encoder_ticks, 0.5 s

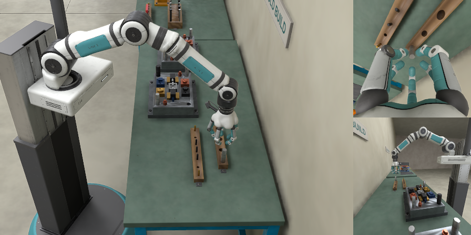R joints -14 57 71 0 52 3, 701 158 1002, -1 0 -100, 98 18 -1, 39, tips 0 -27 147, 27 -9 147, 16 23 147, -16 23 147, -26 -8 146. Torso joints 846. Base. Camera 1019 -1078 2164, -30 71 -64, 92 40 1
1892,2694,2859,2051,2641,2085,39,0,-27,147,27,-9,147,16,23,147,-16,23,147,-26,-8,146,846,0,0,2048

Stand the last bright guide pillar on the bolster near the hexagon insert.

1903,2750,2803,2048,2637,2076,39,0,-27,147,26,-9,147,16,23,146,-16,22,146,-26,-8,146,846,0,0,2048
